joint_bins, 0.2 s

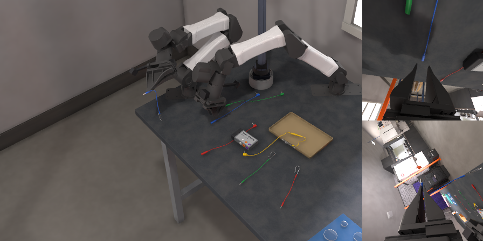R joints -51 -66 153 21 42 -88, 279 -418 220, 98 -4 -20, -18 25 -95, 4. L joints 72 47 57 54 98 18, 231 -192 42, 25 -31 -91, 79 62 1, 26. Camera 1558 -123 1343, -70 -11 -70, -6 99 -9

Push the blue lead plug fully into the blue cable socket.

128 128 128 128 128 128 0 128 128 128 127 128 128 60
